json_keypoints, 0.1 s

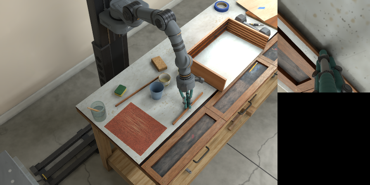R 732 -114 20, 31 -11 -94, -95 -6 -31, 12. Base. Camera 1262 -990 1421, -45 42 -79, 70 71 -3
{"arm": {"points": [694.5, -100.3, 132.6, 747.5, -113.1, 24.5, 717.1, -115.0, 14.6]}, "base": [0.0, 0.0, 0.000]}

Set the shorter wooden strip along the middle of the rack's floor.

{"arm": {"points": [695.8, -100.8, 147.1, 741.8, -113.4, 36.5, 722.8, -114.7, 30.5]}, "base": [0.0, 0.2, 0.000]}
